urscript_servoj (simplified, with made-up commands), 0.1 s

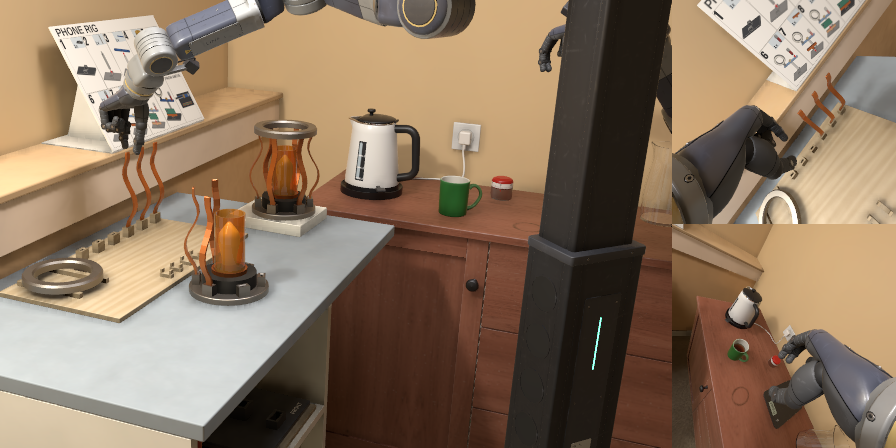R joints 89 46 -56 129 54 -91 10, 404 -338 381, 20 0 -98, 98 0 20, 46, tips 15 16 124, 23 77 125, 6 77 125, -10 41 66, -21 39 59. L joints 27 91 121 54 -67 -51 -80, 532 621 237, 5 0 -100, -94 -34 -5, 15, tips 15 -26 125, 15 -68 126, 6 -44 74, -10 -40 66, -22 -39 59. Torso joints 789. Base. Camera -1107 981 637, 84 -43 -32, -44 -90 4
right: servoj([1.5574, 0.7999, -0.9839, 2.2548, 0.9368, -1.5838, 0.1681])
right: rq_move(132)
right: set_thumb([0.015, 0.016, 0.124])
right: set_index([0.023, 0.077, 0.125])
right: set_middle([0.006, 0.077, 0.125])
right: set_ring([-0.010, 0.041, 0.066])
right: set_little([-0.021, 0.039, 0.059])
left: servoj([0.4664, 1.5948, 2.1201, 0.9341, -1.1718, -0.8854, -1.3884])
left: rq_move(216)
left: set_thumb([0.015, -0.026, 0.125])
left: set_index([0.015, -0.068, 0.126])
left: set_middle([0.006, -0.044, 0.074])
left: set_ring([-0.010, -0.040, 0.066])
left: set_little([-0.022, -0.039, 0.059])
set_torso([0.789])
set_base([0.000, 0.000, 0.0000])

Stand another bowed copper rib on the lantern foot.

right: servoj([1.5596, 0.7988, -0.9839, 2.2568, 0.9380, -1.5845, 0.1675])
left: servoj([0.3970, 1.5592, 2.0816, 0.8838, -1.2075, -0.7452, -1.1533])
left: rq_move(215)
left: set_middle([0.007, -0.044, 0.074])
left: set_ring([-0.010, -0.040, 0.065])
left: set_little([-0.021, -0.039, 0.059])
set_base([0.000, 0.000, -0.0002])
